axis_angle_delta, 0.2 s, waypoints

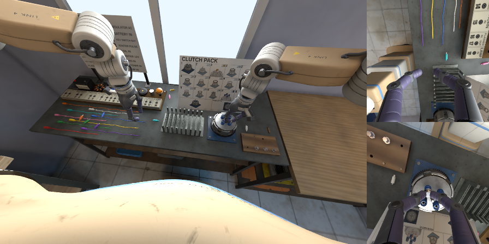R 445 -177 925, 0 1 -100, -28 96 1, 5, tips 0 -11 144, 0 11 146. L 373 249 991, 0 0 -100, 100 0 0, 23, tips 0 20 146, 0 -20 147. Base. Head 8 57. Camera 88 11 1425, 53 8 -84, 14 -99 0

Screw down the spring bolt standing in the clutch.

right position: 0.0 0.0 0.1; rotation: -0.02 0.00 -1.00 30.0; gripper: 0.0; thumb: 0.0 2.8 -1.7; index: 0.0 -4.0 -2.8
left position: 0.0 0.0 0.0; rotation: 0.98 -0.19 0.01 0.1; thumb: 0.0 0.0 0.0; index: 0.0 0.0 0.0
base: 0.0 0.0 0.0
